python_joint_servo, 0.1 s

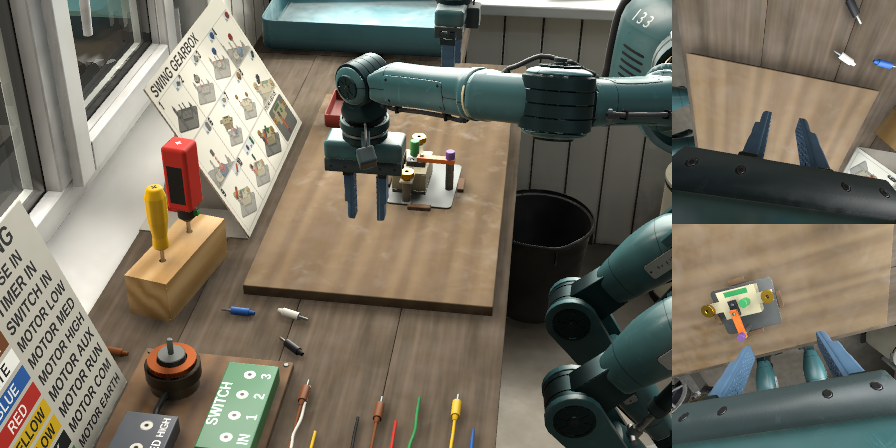R joints 100 28 -83 104 101 -99 79, 415 -76 207, 0 0 -100, -5 -100 0, 80. L joints 117 48 -123 89 -71 79 121, 503 303 142, -1 0 -100, 100 -4 -1, 32. Torso joints 289. Base. Camera 288 1635 973, 16 -83 -54, -98 -18 -2
right.servo_j([1.744, 0.496, -1.453, 1.808, 1.769, -1.728, 1.382])
right.gripper.move(0.080)
left.servo_j([2.042, 0.845, -2.149, 1.552, -1.248, 1.386, 2.110])
left.gripper.move(0.032)
torso.move(0.289)
base.move(0.000, 0.000, 0.000)

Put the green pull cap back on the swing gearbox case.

finish()
